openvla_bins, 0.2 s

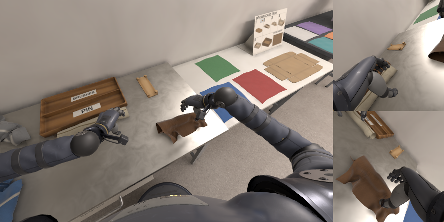R 115 15 637, 0 58 81, -69 -59 42, 66, tips 15 6 124, 21 87 126, 4 87 125, -13 88 122, -28 90 109. L -212 56 593, 1 31 95, -6 95 -31, 68, tips 15 -5 124, 21 -88 126, 4 -88 125, -13 -89 122, -27 -87 110. Base. Head -9 54. Camera 1470, 0 -58 -81

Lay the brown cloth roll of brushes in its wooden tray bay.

120 129 131 128 137 141 176 128 128 128 128 128 128 128 128 128 128 128 128 128 128 128 106 124 133 132 113 110 180 128 128 128 128 128 128 128 128 128 128 128 128 128 128 128 128 128 128 128 128
